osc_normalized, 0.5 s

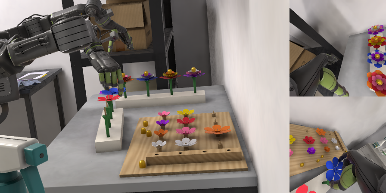R 331 -382 166, 2 0 -100, 0 -100 0, 43, tips 16 7 124, 15 87 125, 7 43 71, -10 40 63, -22 40 57. L 646 37 235, 0 0 -100, -100 0 0, 96, tips 15 12 123, 21 -106 124, 4 -106 125, -13 -107 122, -28 -104 102. Base. Camera -398 -1589 482, 56 79 -24, 80 -59 -10

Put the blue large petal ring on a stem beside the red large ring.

[-0.296, 0.098, 0.004, 0.003, 0.000, -0.130, 0.40, 0.000, 0.000, 0.000, 0.000, 0.000, 0.000, 0.000, 0.000, 0.000, 0.000, 0.000, 0.000, 0.000, 0.000, 0.000, -0.002, 0.000, 0.001, 0.000, 0.000, 0.000, -1.00, 0.000, 0.000, 0.000, 0.000, 0.000, 0.000, 0.000, 0.000, 0.000, 0.000, 0.000, 0.000, 0.000, 0.000, 0.000, 0.000, 0.000, 0.000]
